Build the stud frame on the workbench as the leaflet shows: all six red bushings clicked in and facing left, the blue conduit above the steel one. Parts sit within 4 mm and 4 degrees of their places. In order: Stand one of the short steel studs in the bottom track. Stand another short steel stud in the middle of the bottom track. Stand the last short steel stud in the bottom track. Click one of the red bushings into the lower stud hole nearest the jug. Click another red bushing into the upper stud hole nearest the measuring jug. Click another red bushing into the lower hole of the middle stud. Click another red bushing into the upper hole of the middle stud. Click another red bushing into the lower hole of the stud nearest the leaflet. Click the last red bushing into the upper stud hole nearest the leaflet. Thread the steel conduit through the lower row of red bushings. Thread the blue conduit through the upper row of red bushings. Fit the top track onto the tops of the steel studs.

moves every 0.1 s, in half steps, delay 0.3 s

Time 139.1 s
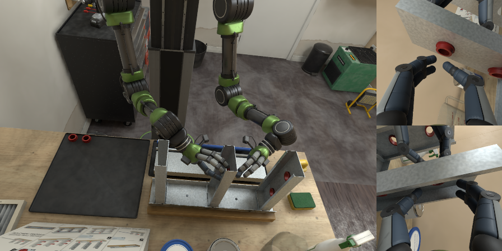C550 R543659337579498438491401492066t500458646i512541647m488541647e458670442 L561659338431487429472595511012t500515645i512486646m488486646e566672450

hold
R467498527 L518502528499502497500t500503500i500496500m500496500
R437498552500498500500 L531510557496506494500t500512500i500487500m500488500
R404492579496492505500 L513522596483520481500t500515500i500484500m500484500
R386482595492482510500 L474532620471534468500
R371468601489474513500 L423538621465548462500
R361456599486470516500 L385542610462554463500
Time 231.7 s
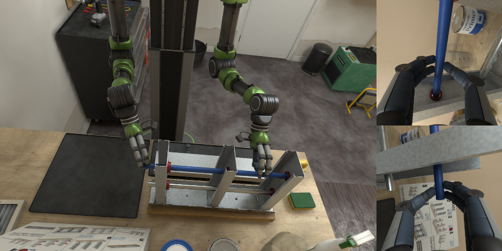C550 R482659342539523411499403474011t500486645i512514646m488514647e442648470 L579658339496526404501597526012t500515644i512486646m488486646e555647468

R508504503
R501502503
hold
hold
hold
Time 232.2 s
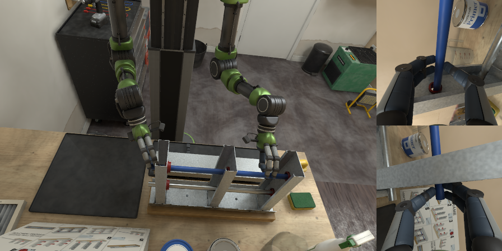C550 R487659342539523411499403474011t500486645i512514646m488514647e442648469 L584659339496526404501597526012t500515644i512486646m488486646e556647467

Rt500513495i500490496m500487495 Lt500487495i500512496m500511496
Rt500504499i500496499m500495499 Lt500496499i500504499m500504499
Rt500499500i500501500m500501500 Lt500501500i500499500m500499500
Rt500498500i500502500m500502500 Lt500502500i500498500m500498500
Rt500497500i500503500m500503500 Lt500503500i500497500m500497500
Rt500496500i500504500m500504500 Lt500504500i500496500m500496500
Rt500488500i500513500m500512499 Lt500507500i500492500m500493500
Rt500486500i500513500m500513499
Rt500488500 L499498504
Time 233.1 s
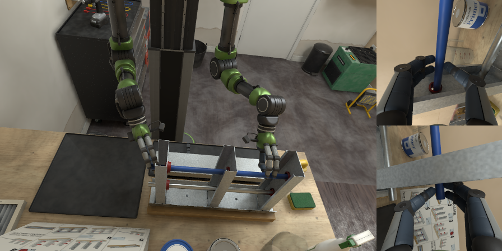C550 R486660342539523411499403474017t500483645i512517646m488518647e442648469 L584659339497526404501597526018t500518645i512483647m488483647e556647467

hold
Rm500502500 Lm500499500
hold
hold
hold
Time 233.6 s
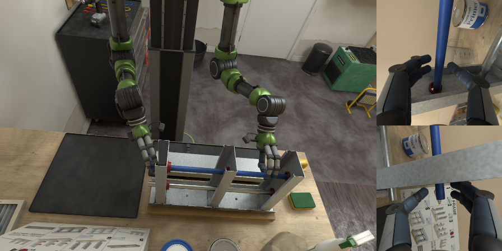C550 R486660342539523411499403474045t500468645i512531646m488531646e442648469 L584659339497526404501597526032t500525645i512476647m488476647e556647467

R497496508 L499498508
R486490533 L499490538
R472484562t500496500i500505500m500505500 L502480573
R463480582500492500500t500487500i500513500m500513500 L503472601
R459480587498482499500t500479500i500521500m500521500 L506468616
R464488572493462502500t500474500i500526500m500526500 L519470627503502499500
R472502554486442504500t500479500i500522500m500521500 L538480634509504499500
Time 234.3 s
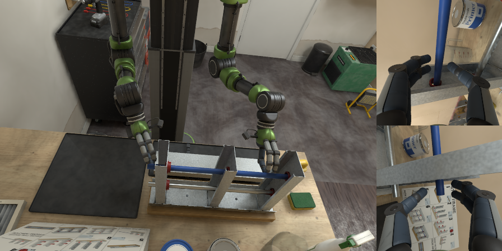C550 R483658349540523411499403474054t500464645i512535647m488535646e441648476 L584657346497526404501597526032t500525645i512476647m488476647e553648473

R486518540480426510500 L567496636516506497500
R503530533476414515500 L591510634520506497500
R527542531472404526500m500502500 L606518637521504495500
R553552531468398536500 L606522645522502497500
R580560531465398545500 L578518657522498499500
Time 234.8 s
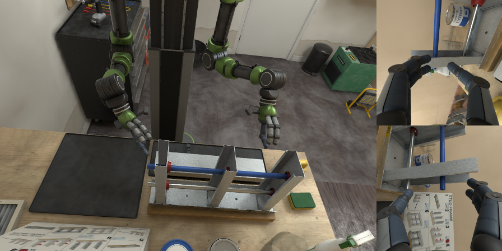C550 R479659360569519430511402484108t500437646i512563647m488562647e441648481 L592654372495532405503595532032t500525645i512476647m488476647e546648484

R603562532462400552500 L545512660523492502500
R620564532460404558500 L517506625
R629564531458406564500 L503502575510494501500
R636564529453410566500 L499502532
R639566528449412567500
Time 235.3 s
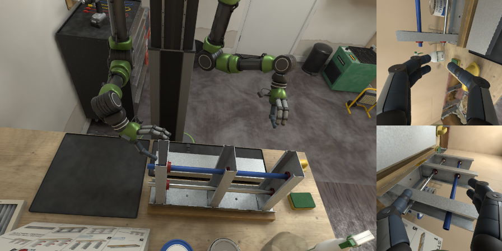C550 R495670367592533480537410523110t500436646i512563647m488563647e442648467 L606658400496545411503589545032t500525645i512476647m488476647e539647485

R639566526444416567500
R635566526441418566500
R629564524437420565500
R620564521436422562500
R607564516434422561500
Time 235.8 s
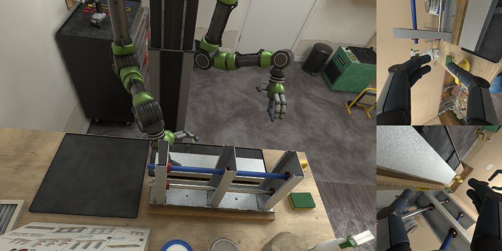C550 R521685372570571513542446573110t500436646i512563647m488563647e451646455 L606658404497547412502588547032t500525645i512476647m488476647e538647485

R591562513436428560500
R561546507452446545500
hold
R512508502
hold
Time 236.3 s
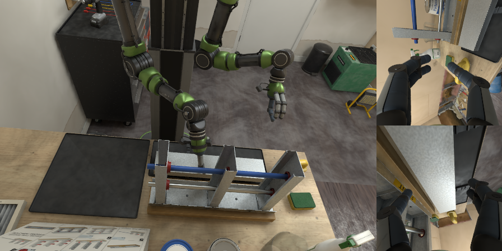C550 R541698375530595503509494599110t500436646i512563647m488563647e464642452 L607658404497547412502588547032t500525645i512476647m488476647e538647485

hold
hold
hold
hold
R504520501t500503500i500498500m500498500
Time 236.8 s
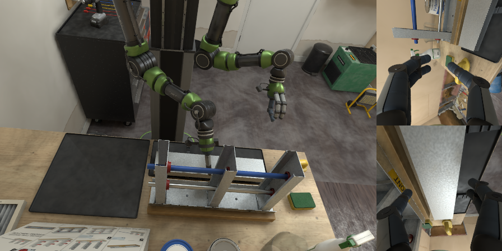C550 R542699375526597499503500600110t500436646i512563647m488563647e465642452 L606658404497547412502588547032t500525645i512476647m488476647e538647485

R508540501t500512502i500491502m500491502
R511554500t500505501i500496501m500496501
R513556500498500499500t500498499i500501499m500501499
R513550500m500504499
R510546501t500495499i500503499
R508532503
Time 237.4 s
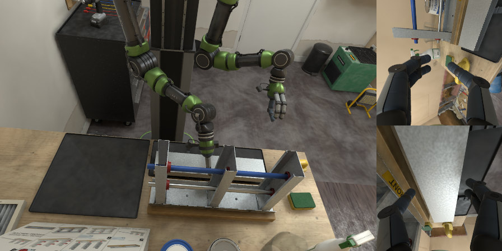C550 R544705375526597500503500600097t500443647i512558648m488558648e467641450 L607658404497547412502588547032t500525645i512476647m488476647e538647485

R503516503
hold
hold
hold
Rt500508500i500492500m500493500
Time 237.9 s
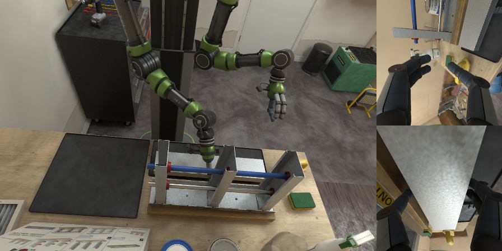C550 R546712375526597499503500600107t500437646i512562647m488561647e469640449 L607658404497547412502588547032t500525645i512476647m488476647e538647485

Rt500512500i500488500m500489500
Rt500512500i500488500m500489500
Rt500503500i500498500m500498500
Rt500522500i500484501m500485501
Rt500541495i500469499m500470499
R497498501t500551489i500460496m500461496
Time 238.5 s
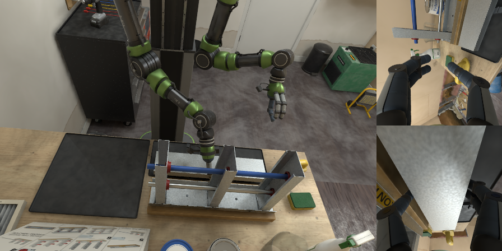C550 R546712375526597499503500600091t500446645i512555647m488555647e469640449 L607658404497547412502588547032t500525645i512476647m488476647e538647485

Rt500549490
Rt500551487i500456494m500457494
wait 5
R499488502
R499472502
R499454502
R497444503
R497436503
R497436503
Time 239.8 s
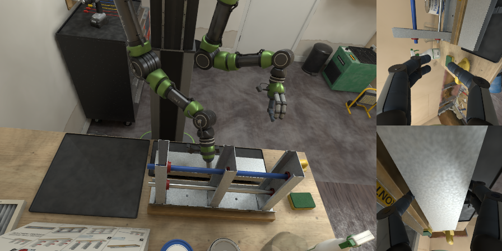C550 R546710375526597499504500600090t500447645i512555646m488555647e468641450 L607658404497547412502588547032t500525645i512476647m488476647e538647485

R497446501
R497464501
hold
hold
hold
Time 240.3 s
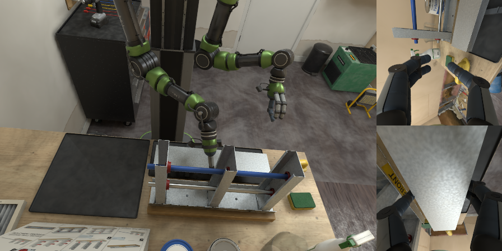C550 R546699375526597499503501600090t500447645i512555646m488555647e467641451 L607658404497547412502588547032t500525645i512476647m488476647e538647485

hold
R498448499
R498398499
R499354496
R499338497
R498334495
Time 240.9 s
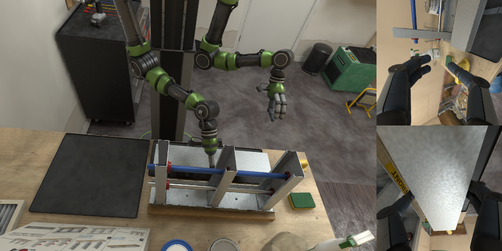C550 R546696374526597499504500600090t500447645i512555646m488555647e468641450 L607658404497547412502588547032t500525645i512476647m488476647e538647485

R498332495
R498330495
R498330495
R498332495
R496336492
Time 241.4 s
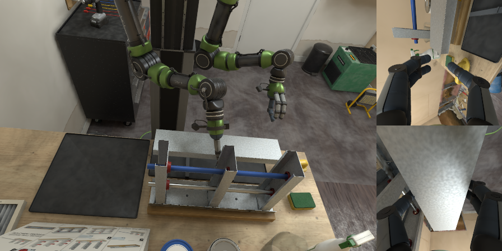C550 R546665373526597498504501600090t500447645i512555646m488555647e472638446 L607658404497547412502588547032t500525645i512476647m488476647e538647485

R495352483
R496372469
R495402447
R494430426
R493460406
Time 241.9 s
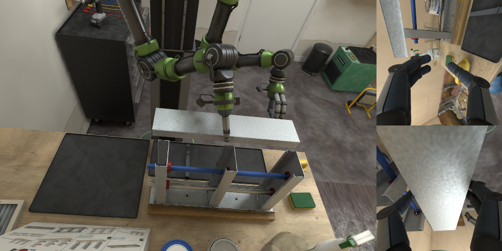C550 R546635371526597499503501600090t500447645i512555646m488555647e481630436 L607658404497547412502588547032t500525645i512476647m488476647e538647485

R492482391
R492496385
R493504387
R493516406
R493526430
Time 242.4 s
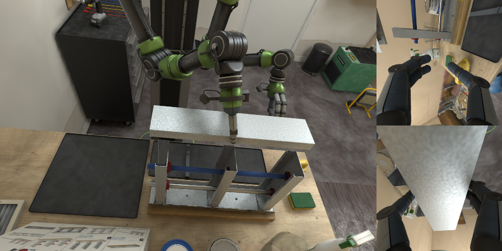C550 R546624355526597499503500600090t500447645i512555646m488555647e485620424 L607658404497547412502588547032t500525645i512476647m488476647e538647485

R495524460
hold
R497504497
hold
hold
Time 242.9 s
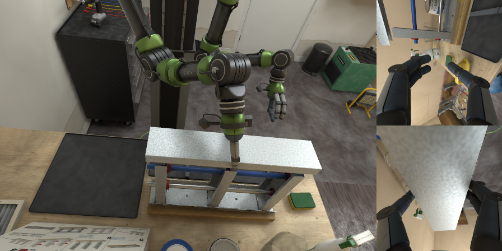C550 R545628338526597499503500600090t500447645i512555646m488555647e485615417 L607658404497547412502588547032t500525645i512476647m488476647e537647485

hold
hold
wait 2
R496496505
hold
hold
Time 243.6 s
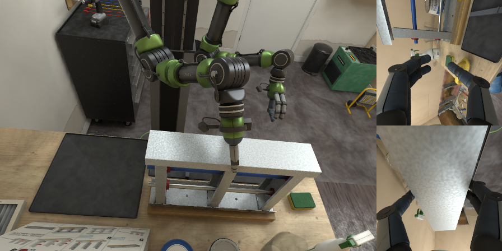C550 R545629338526597499503500600090t500447645i512555646m488555647e485615417 L607658404497547412502588547032t500525645i512476647m488476647e538647485

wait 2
R497502501502500501500
R496510501
R496518501
R496524501
R497528501
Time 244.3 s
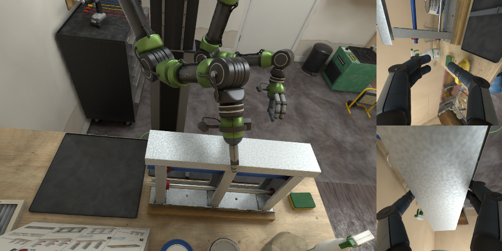C550 R545630338525597499503500600090t500447645i512555646m488555647e484615417 L607658404497547412502588547032t500525645i512476647m488476647e538647485

R497530503
R497530503
R497528503
R497520503
hold
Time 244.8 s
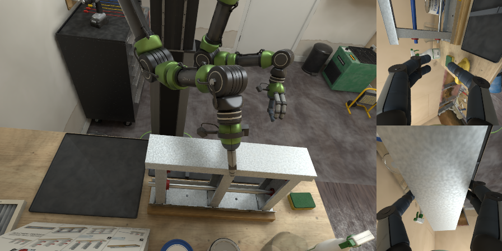C550 R545635338525597500503499600090t500447645i512555646m488555647e483617419 L607658404497547412502588547032t500525645i512476647m488476647e538647485

hold
R497498503
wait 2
R497500503t500527498i500477500m500478500
Rt500500501i500500501m500500501
Rt500499500i500501500m500501500
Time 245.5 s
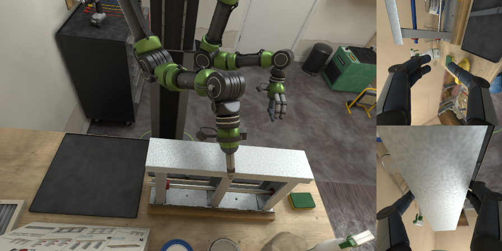C550 R545638338526597499503500600094t500445645i512556647m488556647e483618419 L607658404497547412502588547032t500525645i512476647m488476647e538647485

Rt500498500i500503500m500503500
Rt500497500i500503500m500503500
R497498501t500491500i500507500m500508500
Rt500487500i500510500m500510500
Rt500491500i500506500m500506500
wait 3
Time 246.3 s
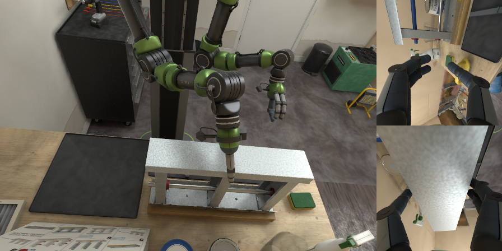C550 R545638338525597500503500600117t500433645i512566647m488567647e483618419 L607658404497547412502588547032t500525645i512476647m488476647e538647485

hold
R495484502
R486458504
R480436510
R476426519
R476436544
R476454574
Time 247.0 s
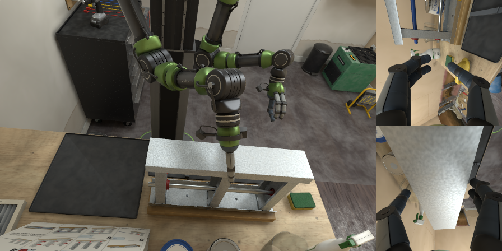C550 R544634338525597499503500600117t500432645i512566647m488566647e483617418 L607658404497547412502588547032t500525645i512476647m488476647e538647485

R478472605
R479486626
R479494637
R479498643
R478500645
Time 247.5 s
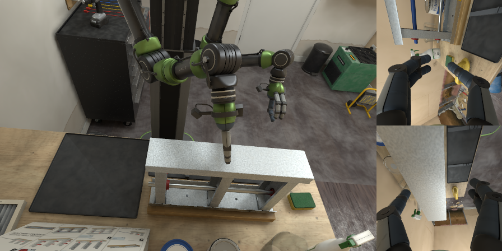C550 R540625352526597499504500600117t500432645i512566647m488566647e482623424 L607658404497547412502588547032t500525645i512476647m488476647e538647485

R480500646
R483500621
R488500581
hold
hold
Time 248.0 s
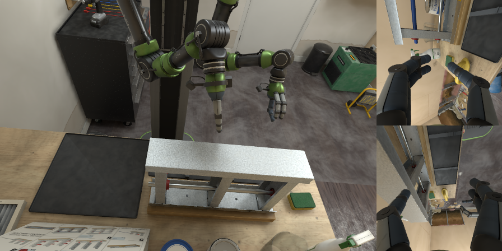C550 R536625379526597499504500600117t500432645i512566647m488566647e478633439 L607658404497547412502588547032t500525645i512476647m488476647e538647485

hold
hold
R497498503
hold
hold
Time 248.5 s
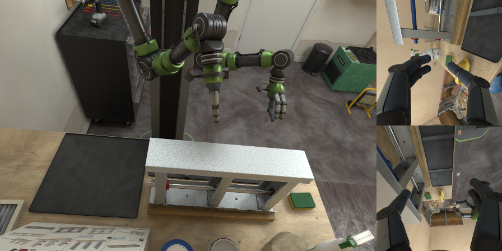C550 R535625383525597500504500600117t500432645i512566647m488566647e478634441 L607658404497547412502588547032t500525645i512476647m488476647e538647485

hold
hold
hold
hold
hold
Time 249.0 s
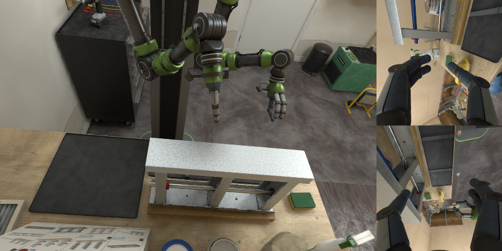C550 R535625383525597500503500600117t500432645i512566647m488566647e478634441 L607658404497547412502588547032t500525645i512476647m488476647e538647485

hold
hold
hold
hold
hold
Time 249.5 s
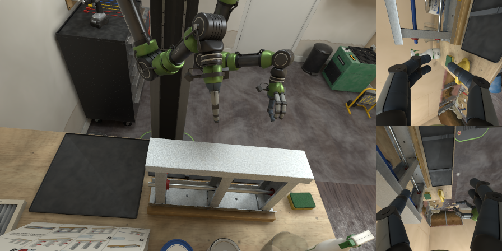C550 R535625383525597500503500600117t500432645i512566647m488566647e478634441 L607658404497547412502588547032t500525645i512476647m488476647e538647485

done
